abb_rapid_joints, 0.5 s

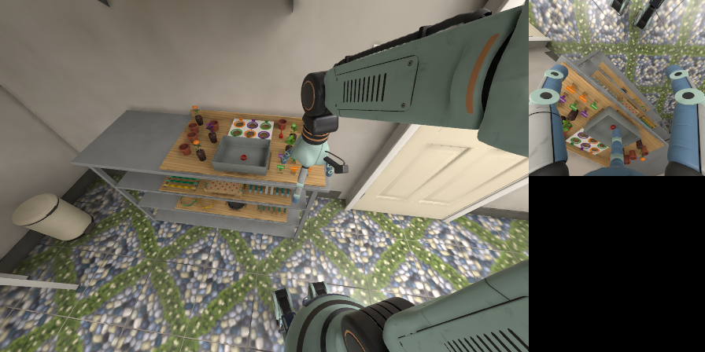R joints -6 -6 116 -1 60 -84, 344 34 254, 0 0 -100, 0 100 0, 142, tips 0 -82 147, 71 41 147, -71 41 147. Torso joints 247. Base. Camera 48 198 668, 60 -10 -79, -16 -99 0
MoveAbsJ [-5.8,-6.0,116.4,-1.1,60.5,-83.8], vmax, fine, tool0;
g_MoveTo 142.1;
Set_thumb [0.0,-81.8,146.7];
Set_index [70.7,40.7,146.8];
Set_middle [-70.7,40.7,146.8];
Set_torso [247.2];
Set_base [0.0,0.0,0.0];

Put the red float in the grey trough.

MoveAbsJ [-5.8,-6.2,116.2,-1.0,60.9,-78.6], vmax, fine, tool0;
g_MoveTo 121.6;
Set_thumb [0.0,-67.6,146.1];
Set_index [59.0,34.3,146.2];
Set_middle [-59.0,34.3,146.2];
